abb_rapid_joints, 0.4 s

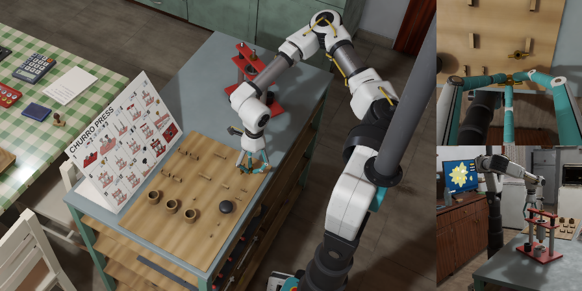R joints 98 48 -117 119 -96 69 6, 380 -151 66, 0 0 -100, -43 -90 0, 12, tips 0 -12 198, 12 6 199, -12 6 199. Torso joints 459. Base. Camera -22 767 1461, 31 -54 -78, -87 -50 0
MoveAbsJ [97.5,48.3,-116.9,118.7,-96.5,68.9,6.2], vmax, fine, tool0;
g_MoveTo 12.4;
Set_thumb [0.0,-11.6,198.1];
Set_index [11.5,6.2,199.1];
Set_middle [-11.6,6.1,199.4];
Set_torso [459.1];
Set_base [0.0,0.0,0.0];

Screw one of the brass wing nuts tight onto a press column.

MoveAbsJ [104.5,54.0,-113.8,109.9,-86.2,75.7,-28.8], vmax, fine, tool0;
g_MoveTo 0.6;
Set_thumb [0.0,-4.7,196.0];
Set_index [-3.0,-0.8,193.6];
Set_middle [2.9,-0.9,193.9];
Set_torso [460.2];
Set_base [0.0,0.1,0.0];
